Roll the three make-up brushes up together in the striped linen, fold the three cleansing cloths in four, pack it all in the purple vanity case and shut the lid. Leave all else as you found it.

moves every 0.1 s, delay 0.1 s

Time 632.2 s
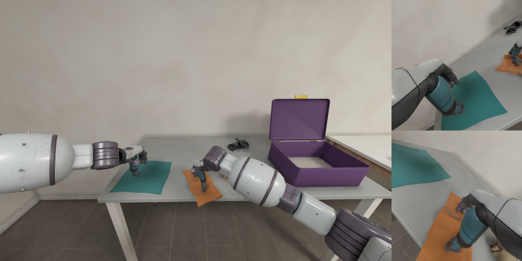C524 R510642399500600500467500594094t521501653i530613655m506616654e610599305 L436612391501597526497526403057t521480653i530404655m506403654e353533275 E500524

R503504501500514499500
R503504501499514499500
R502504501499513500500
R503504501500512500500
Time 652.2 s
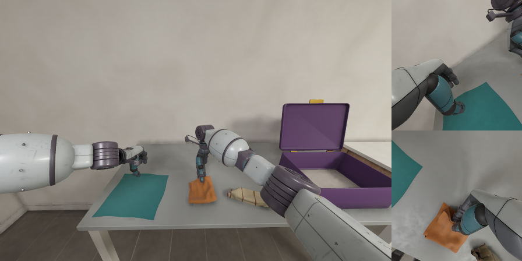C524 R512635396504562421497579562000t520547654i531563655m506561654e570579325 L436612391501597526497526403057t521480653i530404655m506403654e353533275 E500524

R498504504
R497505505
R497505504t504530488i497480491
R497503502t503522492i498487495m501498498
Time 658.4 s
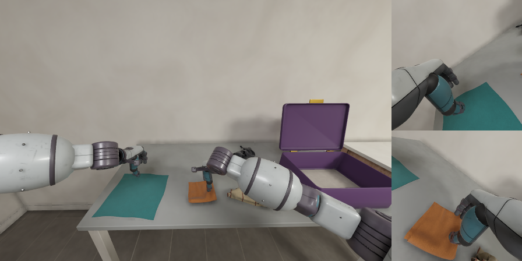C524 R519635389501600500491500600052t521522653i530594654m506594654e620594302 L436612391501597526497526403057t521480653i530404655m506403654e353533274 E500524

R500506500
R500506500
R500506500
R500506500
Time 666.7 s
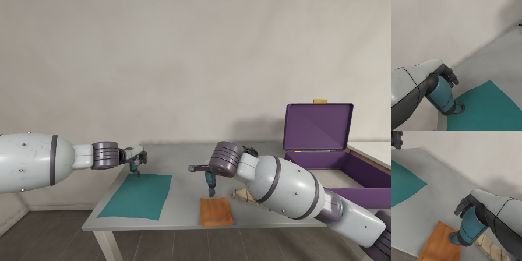C524 R520617366500600499499501600056t522520653i530596655m506596655e625593299 L436612391501597526497526403057t521480653i530404655m506403654e353533274 E500524

B502530500
B502533500
B502535500
B502537501
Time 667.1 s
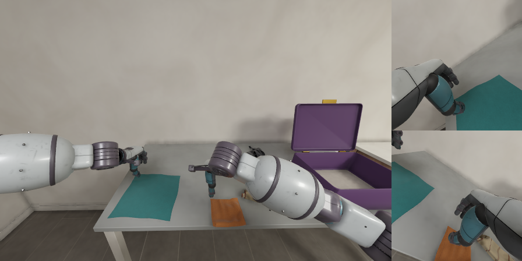C524 R520617366500600499499501600056t522520653i530596655m506596655e625593299 L436612391501597526497526403057t521480653i530404655m506403654e353533274 E500524

B502538501
B502539501
B502539500
B502539500
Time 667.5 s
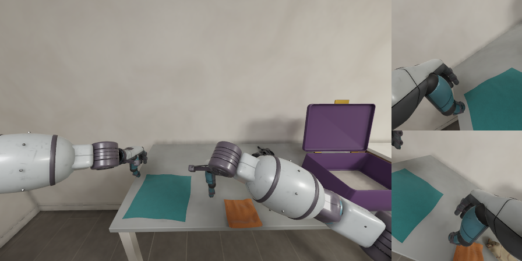C524 R521616366500600499499501600056t522520653i530596655m506596655e625593299 L436612391501597526497526403057t521480653i530404655m506403654e353533275 E500524

B502538500
B502536501
B502534501
B502532501
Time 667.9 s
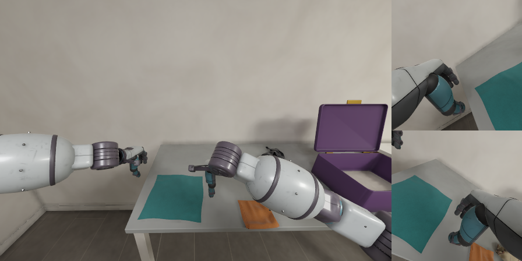C524 R521616366500600499499501600056t522520653i530596655m506596655e625593299 L436612391501597526497526403057t521480653i530404655m506403654e354533275 E500524

B502530500
B502527500
B502523500
B501519500
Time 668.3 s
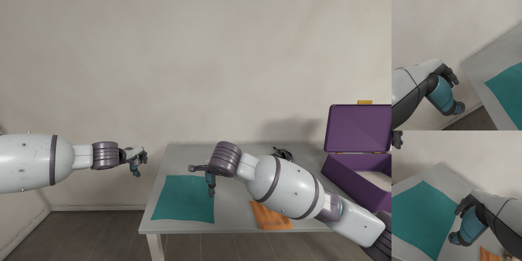C524 R521616366500600499499501600056t522520653i530596655m506596655e625593299 L436612391501597526497526403057t521480653i530404655m506403654e354533275 E500524

B501515500
B500511500
B500506500
hold
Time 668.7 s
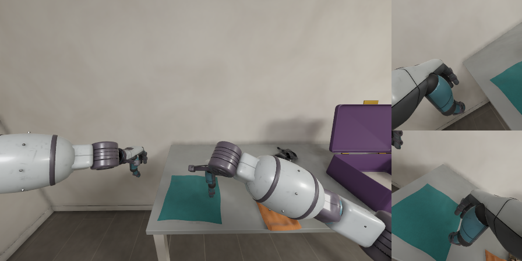C524 R521616366500600499499501600056t522520653i530596655m506596655e625593299 L436612391501597526497526403057t521480653i530404655m506403654e354533274 E500524

hold
R504504500 L512500494499500500500
R506508500500501500500 L523502486497500500500
R509512501500502500500 L534505479495500501500e511495515
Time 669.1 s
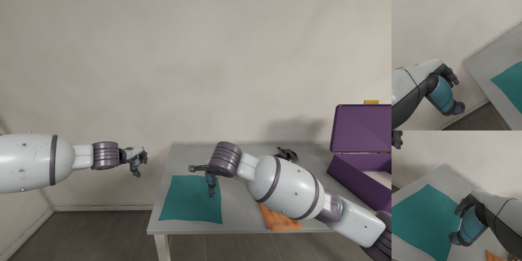C524 R521617366500600499499501600056t522520653i530596655m506596655e625593298 L437612390501597526497526403057t521480653i530404655m506403654e354533275 E500524

R511515501500502500500 L541508476494501501500e515494520
R511517501500502500500 L542512476494501501500e518496523
R509518500501502500500 L539516477494500500500e519499524
R506517500 L536518480493500500500
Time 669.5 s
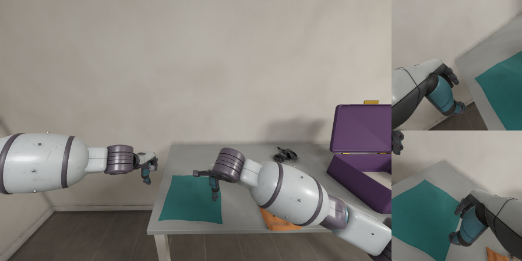C524 R525623366500600499502501600056t522520653i530596655m506596655e628595295 L453616380500598518497518402057t521480653i530404655m506403654e359531283 E500524

R504518499500501500500 L532520482493501500500
R504519500 L530523484493501501500
R503519500 L526525486494501501500e520505521
R502517500 L522527490494500500500e519507519
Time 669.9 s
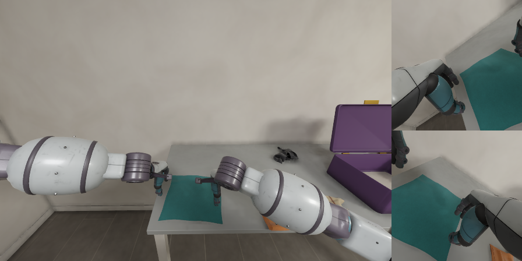C524 R527631366500600499504501600056t522520653i530596655m506596655e630599292 L467624372500600509496509400057t521480653i530404655m506403654e367533292 E500524

R502515500 L516529492494500500500e517511516
R501512500 L512526495495500500500e512512512
R500510500 L507520497497500500500e508509508
L504511498e504505504
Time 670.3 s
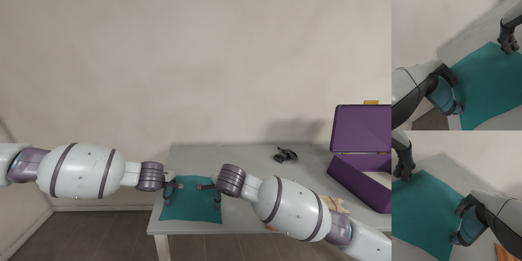C524 R528637366500600499504501600056t522520653i530596655m506596655e630601290 L475636368500600501496501400057t521480653i530404655m506403654e374537299 E500524

R500501500
L500500500
hold
hold
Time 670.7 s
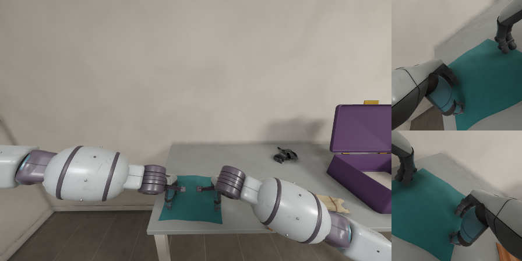C524 R528639366500600499504501600056t522520653i530596655m506596655e630602289 L476639368500600500496500400057t521480653i530404655m506403654e376538301 E500524

R500501500 L500501501
R500502500 L500502500
R500504500 L500503500
R500504500 L500504500
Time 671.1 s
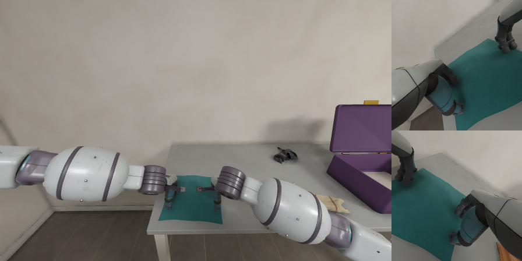C524 R528639366500600499504501600056t522520653i530596655m506596655e630602289 L476639368500600500496500400057t521480653i530404655m506403654e376539301 E500524

R500504500 L500504500
R500503500 L500503500
R500503500 L500503500
R500503500 L500504500
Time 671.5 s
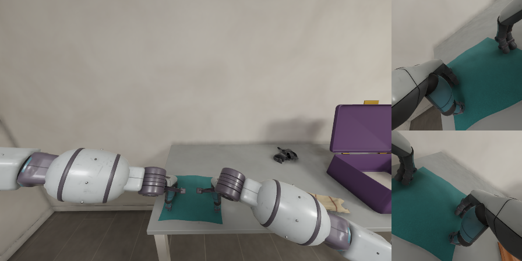C524 R528641366500600499504501600056t522520653i530596655m506596655e630602288 L476641368500600500496500400057t521480653i530404655m506403654e376540301 E500524

R500504500 L500504500
R500504500 L500504500
R500500500 L500500500
hold
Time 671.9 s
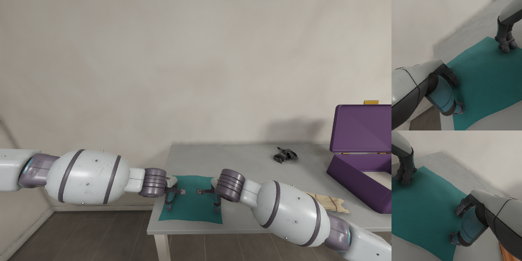C524 R528642366500600500504500600056t521520653i530596655m506596654e630603288 L476642368500600500496500400057t521480653i530404655m506404654e376541301 E500524

hold
hold
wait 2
R499500500
R499501500 L500501500
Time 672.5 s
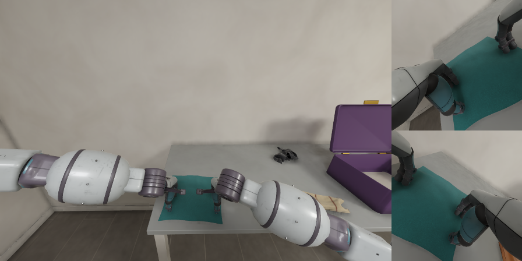C524 R528642366500600500504500600056t521520653i530596655m506596655e630603288 L476642368500600500496500400057t521480653i530404655m506404654e376541301 E500524

R500502500 L500502500
R500503500
Rm501500500 L500503500
hold
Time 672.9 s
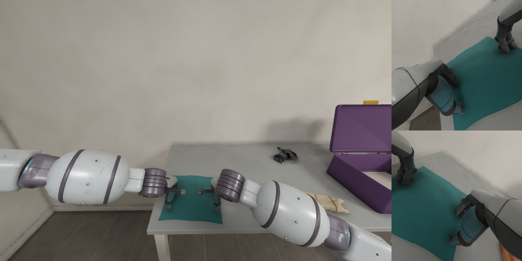C524 R528642366500600500504500600056t521520653i530596655m506596654e630603288 L476642368500600500496500400056t521480653i530404655m506404654e376541301 E500524

R500503500 Lt501500500
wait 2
R500503499m500501500 L500502499
R500503497 L499502496
R500502494499499500500 L499502493500499499500
R499502492m499500500 L499502490
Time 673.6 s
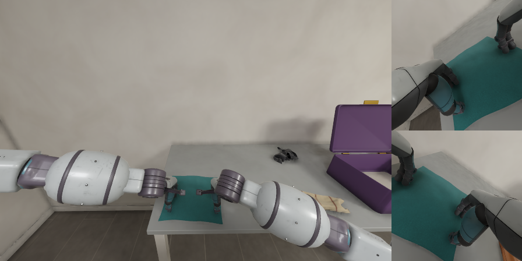C524 R528642365500600500504500600056t522520653i530596655m506597654e630603288 L476642367500600500496500400056t522480653i530404655m506403654e375541301 E500524

R499503490500499500500 L499503488500499500500
R499503490500499500500t499499500m499499501 L499503487m499501500
R500503489499498500500 L498502487499498500500
R499503489 L498502487t500502500
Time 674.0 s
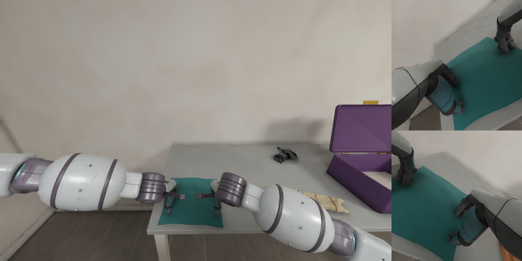C524 R527642362500600500502500600056t521520653i530596655m505597654e631604287 L475642362500600500497500400055t522479653i530404655m505403654e374542299 E500524

R499503489500499500500 L499503487500498500500
R499503489499499500500m501499500 L499503486
R500503489499499500500 L499502486m501500501
R500503490499499500500m501499500 L498503488499499500500t500502500
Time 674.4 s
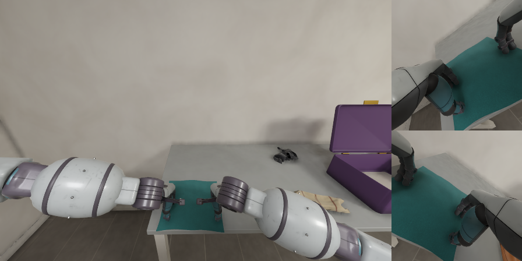C524 R527642357500600500500500600056t521520653i530596655m506597654e633604285 L475642357500600500500500400056t522480653i530404655m505404654e372543298 E500524

R499502491499499500500 L499503489499498500500
R499503493499499500500t501498501 L499503490
R500503495 L499503493t500499500m500501500
Rm500499500 Lt500499500
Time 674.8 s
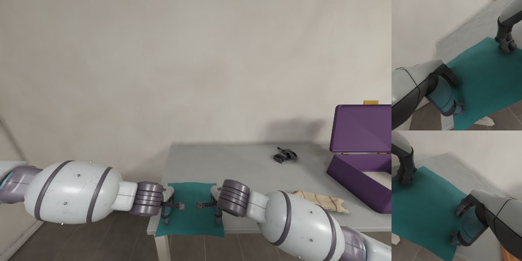C524 R527642354500600500499500600056t521520653i530596655m506596654e634604284 L475642353500600500501500400057t521481653i530404655m506403655e371544297 E500524

R500503499
Rt500499500
R500503500500499500500
Rm499499501
hold
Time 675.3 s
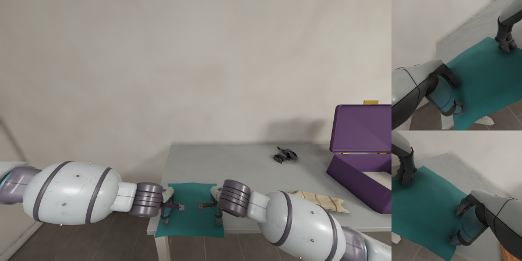C524 R527642353500600499498501600056t522520654i530596655m506596654e634604284 L475642352500600500501500400056t522480653i530404655m506404654e370544296 E500524

R500499499501500500500t500499499 L500499499501500500500
R500492498504500500500 L500492497503500501500
R500485495508501501500 L499484495507500501500
R499481491512501501500t500501500m500501499 L499480492512500500500e495497494
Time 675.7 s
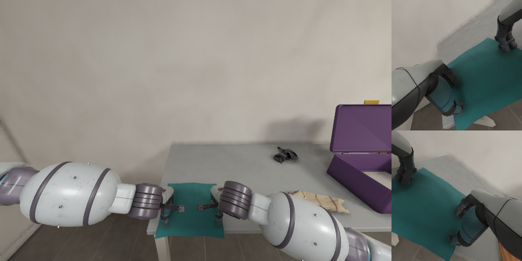C524 R527639353500600503498497600057t522519653i530596655m505595655e635604283 L475640351500600503501503400056t522480653i530404655m506404655e370544295 E500524

R499482486515500500500 L499482487514499500500
R499484483516500499500 L499485482516500500500m500499500
R499489480516500500500e509504486 L499489479516500501500
R499491477516500500500 L498491477516500500500
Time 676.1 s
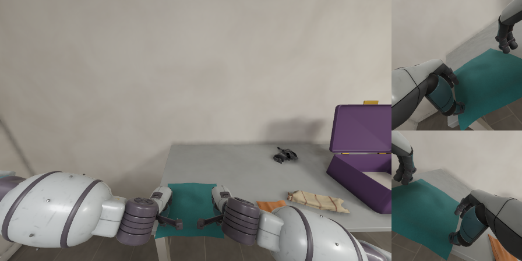C524 R527632348499597525499475597056t522520653i530596655m505596654e638605279 L474632347499597524501524403056t522480653i530404655m506404655e367545293 E500524

R500494476517500500500 L499494476517500500500e498518497
R499497477517500500500 L499496476517500500500e501520499
R499500478516500499500 L499499477517500501500e504522502
R500503480516500499500 L499503480516500501500e504529500
